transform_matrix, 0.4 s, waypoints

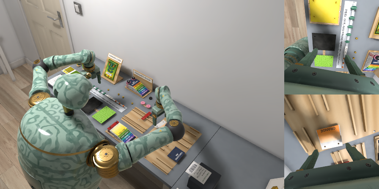R 594 -142 52, -1 -1 -100, -99 13 1, 88. L 463 306 161, 1 0 -100, 99 -16 1, 88. Base. Camera -183 -674 1096, 56 49 -67, 66 -75 0
right matrix: -0.130 -0.991 -0.012 0.594 -0.991 0.130 -0.006 -0.142 0.008 0.012 -1.000 0.052; gripper: 0.088
left matrix: 0.156 0.988 0.006 0.463 0.988 -0.156 0.004 0.306 0.005 0.005 -1.000 0.161; gripper: 0.088
base: 0.000 0.000 0.000

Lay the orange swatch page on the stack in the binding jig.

right matrix: -0.138 -0.990 -0.007 0.593 -0.990 0.138 -0.009 -0.142 0.009 0.006 -1.000 0.021
